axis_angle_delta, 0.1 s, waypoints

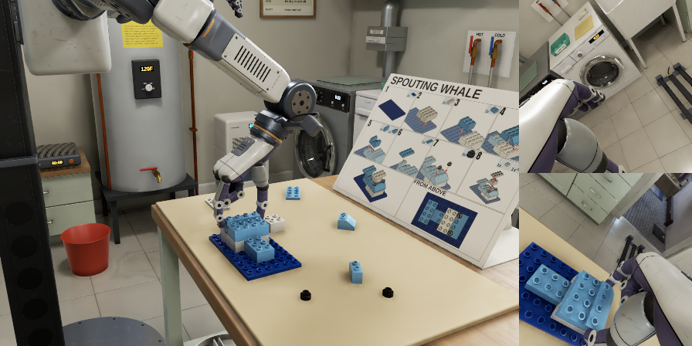R 238 -566 59, 0 0 -100, -100 -1 0, 39, tips 15 10 125, 15 83 125, 7 45 62, -10 42 56, -22 41 51. L 560 255 400, 0 0 -100, -100 0 0, 96, tips 15 12 123, 21 -106 124, 4 -106 125, -13 -107 122, -28 -104 102. Base. Camera -79 -1262 390, 43 85 -31, 89 -45 0

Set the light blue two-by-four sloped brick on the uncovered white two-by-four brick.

right position: 0.0 0.0 -0.6; rotation: -0.01 -0.04 1.00 0.6; gripper: 2.3; thumb: 0.1 2.0 -0.2; index: 0.2 -1.9 -0.2; middle: 0.0 0.0 0.0; ring: 0.1 -0.1 0.0; little: 0.0 0.0 0.0
left position: 0.0 0.0 0.0
base: 0.0 0.0 0.0
